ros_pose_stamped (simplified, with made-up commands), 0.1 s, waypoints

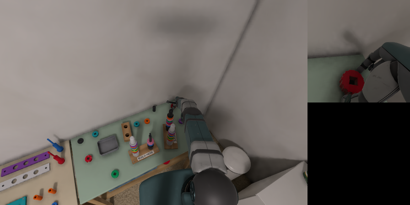R 770 -101 16, 11 21 -97, 88 -47 -1, 34, tips 15 13 124, 15 80 125, 6 44 67. Base. Camera 15 164 1033, 62 -8 -78, -12 -99 0
pose: {position: {x: 0.7698, y: -0.1007, z: 0.0162}, orientation: {x: -0.851, y: -0.512, z: -0.101, w: 0.065}}
gripper: {position: 0.0336}
thumb: {thumb_x: 0.0146, thumb_y: 0.0131, thumb_z: 0.1242}
index: {index_x: 0.0146, index_y: 0.0798, index_z: 0.1252}
middle: {middle_x: 0.0062, middle_y: 0.0436, middle_z: 0.0668}
base: {forward: 0.0000, left: 0.0000, turn_left: 0.000}

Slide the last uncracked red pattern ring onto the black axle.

pose: {position: {x: 0.7693, y: -0.1006, z: 0.0160}, orientation: {x: -0.851, y: -0.510, z: -0.105, w: 0.063}}
gripper: {position: 0.0344}
thumb: {thumb_x: 0.0147, thumb_y: 0.0127, thumb_z: 0.1242}
index: {index_x: 0.0146, index_y: 0.0797, index_z: 0.1253}
middle: {middle_x: 0.0062, middle_y: 0.0437, middle_z: 0.0701}
base: {forward: -0.0005, left: 0.0000, turn_left: 0.000}
